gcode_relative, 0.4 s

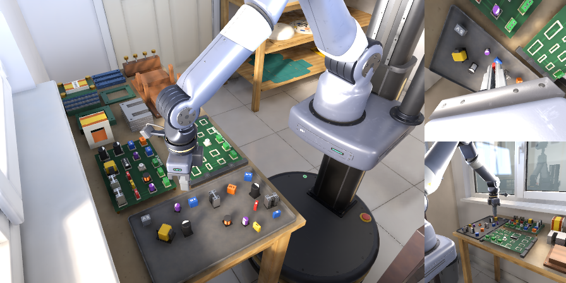R 572 -83 91, 1 0 -100, -73 -69 -1, 6. Base. Camera 832 337 655, -48 -58 -66, -76 65 -2

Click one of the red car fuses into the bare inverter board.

G91 G1 X-77.4 Y-74.2 Z-5.3 A0.3 B-0.2 C-30.2 S0.0
